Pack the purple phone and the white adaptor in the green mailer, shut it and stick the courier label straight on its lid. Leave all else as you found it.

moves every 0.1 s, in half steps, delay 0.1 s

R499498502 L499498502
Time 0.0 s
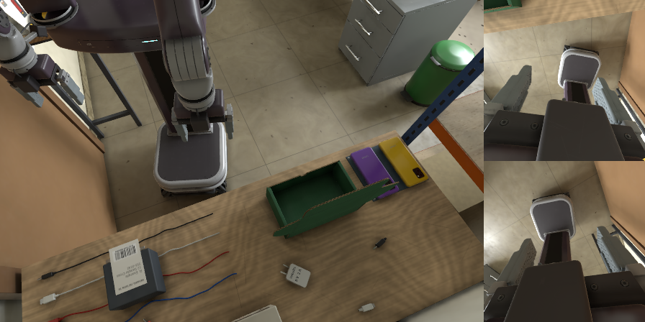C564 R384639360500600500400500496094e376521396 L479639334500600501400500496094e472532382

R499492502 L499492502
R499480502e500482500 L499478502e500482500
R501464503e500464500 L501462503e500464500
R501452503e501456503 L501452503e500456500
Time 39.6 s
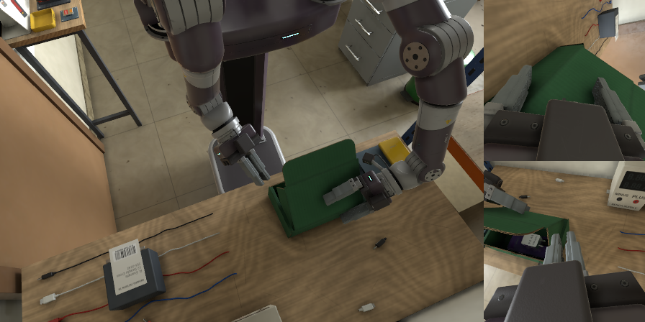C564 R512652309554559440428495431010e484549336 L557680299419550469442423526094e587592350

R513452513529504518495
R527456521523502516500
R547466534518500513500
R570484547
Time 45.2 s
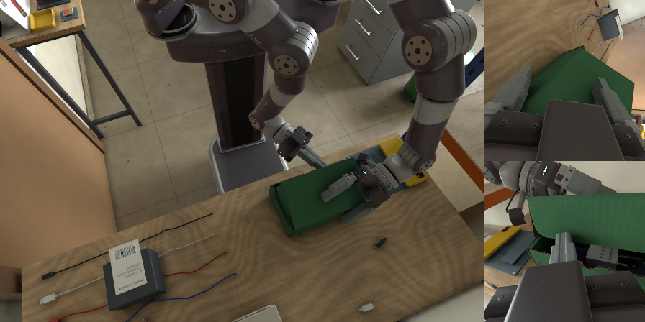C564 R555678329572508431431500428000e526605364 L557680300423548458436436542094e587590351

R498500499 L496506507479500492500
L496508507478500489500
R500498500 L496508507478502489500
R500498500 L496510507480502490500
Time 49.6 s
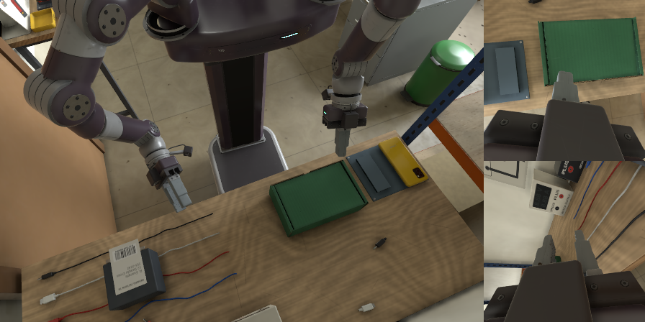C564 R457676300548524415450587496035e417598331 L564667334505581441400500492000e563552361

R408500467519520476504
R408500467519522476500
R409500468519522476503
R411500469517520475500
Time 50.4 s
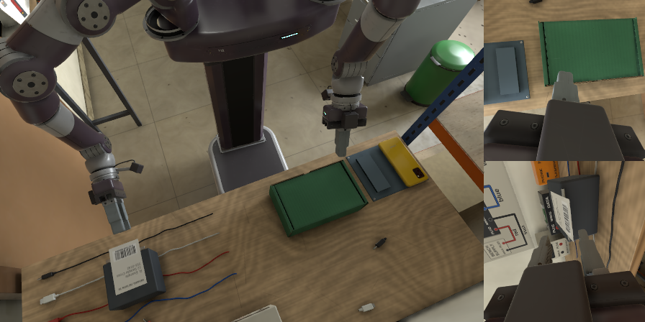C564 R420677286534533412486594530042e402589339 L564667334505581441400500492000e563552361

R491496499501504498503
hold
hold
hold
hold
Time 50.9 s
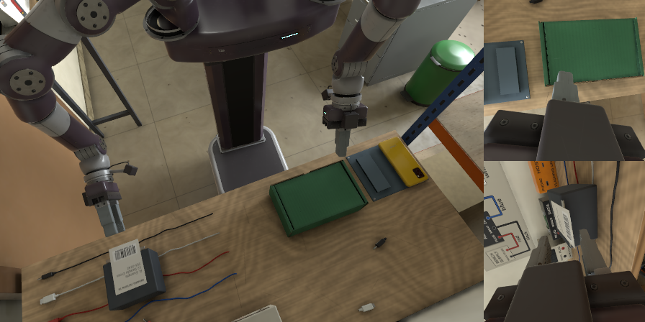C564 R417677285532534412489594532045e401588340 L564667334505581441400500492000e563552361

hold
R503498502 L502500504
R505498503 L505500503
R505498503
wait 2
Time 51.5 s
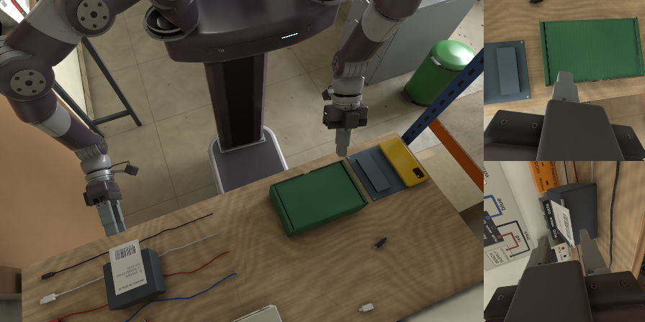C564 R418677285532534412489594532045e401588340 L564667334505581441400500492000e563552361

R508502486
R515506472500498500500
R516510465
R515510467
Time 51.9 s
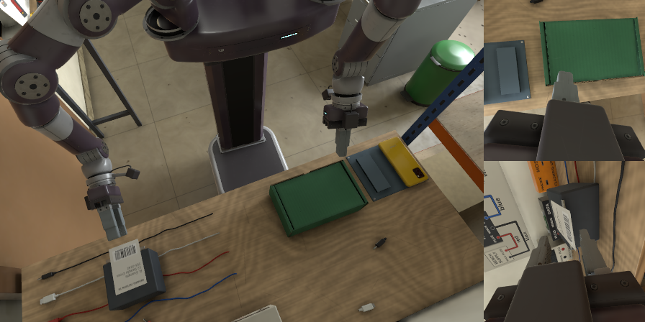C564 R419678281533534412488594532045e404589337 L564667335505581441400500492000e563552361

R512508477
R507506485
R505502491
R504500493
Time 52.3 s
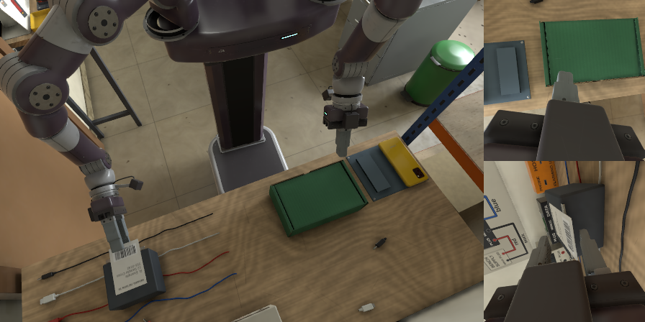C564 R422681276533534412489594532045e408592334 L564667334505581441400500492000e563552361

hold
hold
R501496503500500500460
R501496503500500500460
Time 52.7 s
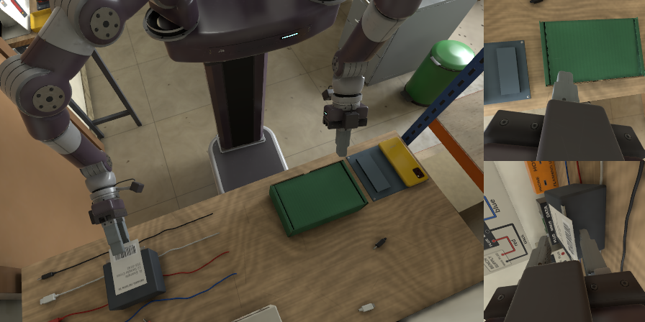C564 R422681274533534412488594532045e408593333 L564667334505581441400500492000e563552361

R501498503499500502470
hold
hold
hold
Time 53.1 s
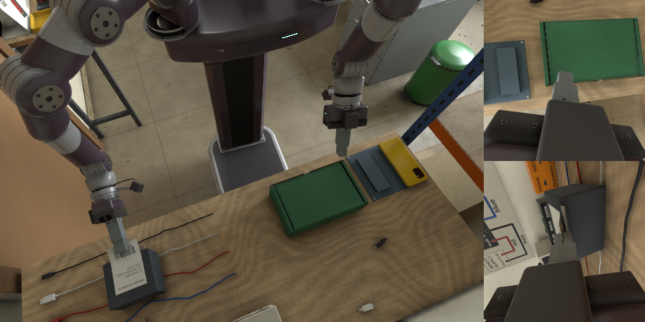C564 R422681274533534412488594532000e408593333 L564667335505581441400500492000e563552361

R497486517496500500500
R491472530492500498500
R489460538490500496500
R490452539488500497500
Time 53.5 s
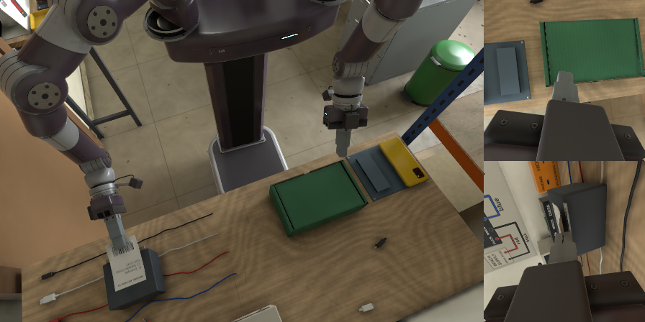C564 R421678277533531411489595530000e406591335 L564667334505581441400500492000e563552361

R504444535486496496500
R523442531487490494500
R555460524490478496500
R583482518496468500500
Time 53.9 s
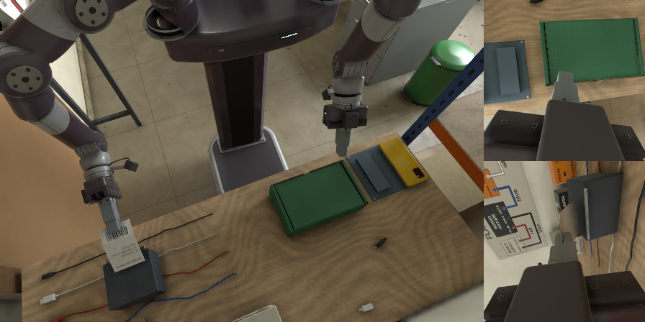C564 R422668285536523410491597521000e402585339 L564667335505581441400500492000e563552361

R596494516500464500500
R600498517500464500500
R602498518500462500500
R602498518500462500500
